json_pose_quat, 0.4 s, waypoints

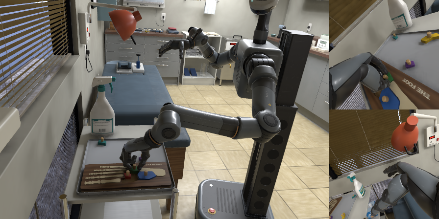R 479 -45 1130, 24 80 -54, 97 -18 17, 96, tips 17 -13 122, 29 106 124, 6 107 125, -18 107 121. L 510 590 859, 6 -1 -100, -99 14 -6, 16, tips 17 -30 123, 25 -62 124, 6 -62 124, -13 -41 63. Camera 333 1336 1414, 10 -91 -40, -99 -14 6
{"right": {"position": [0.479, -0.045, 1.130], "rotation": [0.247, -0.648, -0.593, -0.409], "gripper": 0.096, "thumb": [0.017, -0.013, 0.122], "index": [0.029, 0.106, 0.124], "middle": [0.006, 0.107, 0.125], "ring": [-0.018, 0.107, 0.121]}, "left": {"position": [0.510, 0.590, 0.859], "rotation": [0.018, -0.656, 0.754, -0.022], "gripper": 0.016, "thumb": [0.017, -0.030, 0.123], "index": [0.025, -0.062, 0.124], "middle": [0.006, -0.062, 0.124], "ring": [-0.013, -0.041, 0.063]}}

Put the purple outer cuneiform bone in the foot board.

{"left": {"position": [0.508, 0.583, 0.883], "rotation": [0.018, -0.686, 0.727, -0.022], "gripper": 0.013, "thumb": [0.017, -0.031, 0.123], "index": [0.025, -0.062, 0.125], "ring": [-0.013, -0.040, 0.067]}}
